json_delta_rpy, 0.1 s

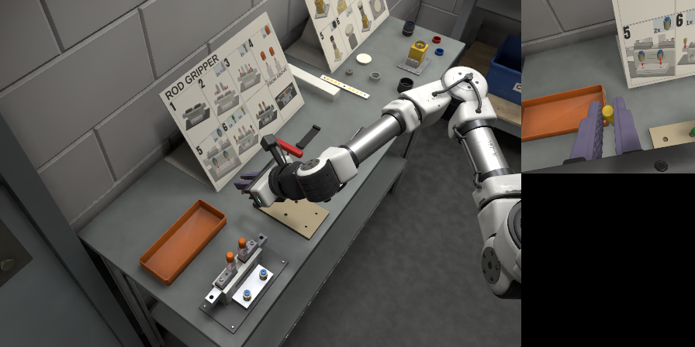R 720 245 1058, 74 27 -62, 34 -94 0, 12. Base. Camera 199 556 1854, 51 -35 -78, -56 -83 0

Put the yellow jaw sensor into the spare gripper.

{"arm": {"position": {"x": -8.5, "y": 21.2, "z": 0.1}, "grip": 0.00}}
